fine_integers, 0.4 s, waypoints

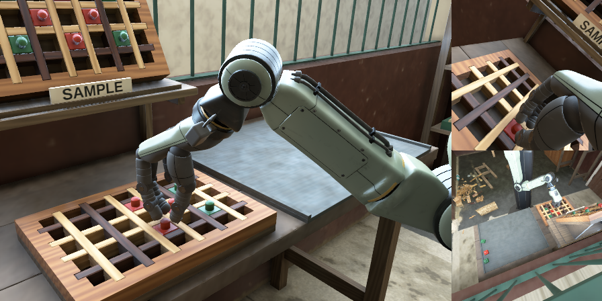R 224 436 70, 0 2 -100, 65 76 2, 11, tips 19 40 149, 31 68 150, 8 71 150, -14 51 67. Base. Camera -332 433 393, 92 -14 -37, -15 -99 3
22420,43643,7003,-10908,-29433,-277,1068,1895,3956,14890,3131,6774,15007,795,7094,15002,-1370,5131,6708,0,0,0

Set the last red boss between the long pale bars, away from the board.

33657,34017,9037,-11246,-29309,-190,2931,1895,3211,14870,3032,8046,14989,796,7979,14945,-1363,4802,7974,-3,-5,0
